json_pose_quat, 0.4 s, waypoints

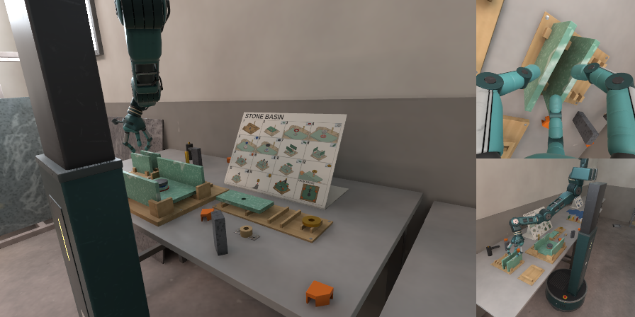R 260 562 132, 17 25 -95, 98 6 19, 46, tips 0 -31 153, 27 16 152, -27 16 152. Base. Camera -255 -656 383, 65 71 -26, 72 -69 -7
{"arm": {"position": [0.260, 0.562, 0.132], "rotation": [0.024, -0.667, -0.729, -0.153], "gripper": 0.046, "thumb": [0.000, -0.031, 0.153], "index": [0.027, 0.016, 0.152], "middle": [-0.027, 0.016, 0.152]}, "base": [0.000, 0.000, 0.000]}

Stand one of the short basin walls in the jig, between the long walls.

{"arm": {"position": [0.265, 0.562, 0.087], "rotation": [0.024, -0.668, -0.728, -0.152], "thumb": [0.000, -0.032, 0.153], "index": [0.027, 0.015, 0.152]}}
